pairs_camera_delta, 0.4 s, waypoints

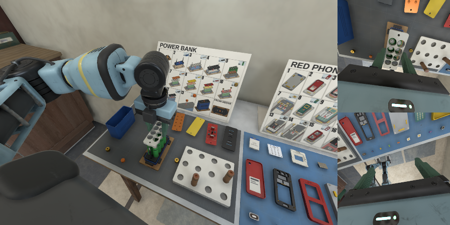R 390 185 150, 0 73 68, 88 32 -34, 110. L -38 57 454, -1 73 69, 91 29 -29, 43. Base. Head 28 43. Camera 467, 0 -73 -68

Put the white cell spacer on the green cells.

R: position x=+0 y=+0 z=+0 | L: position x=-3 y=+12 z=+1 rotation rx=-0.2 ry=-0.1 rz=+0.1 grip=-9 | base forward=+0 left=+0 turn_left=+0.0
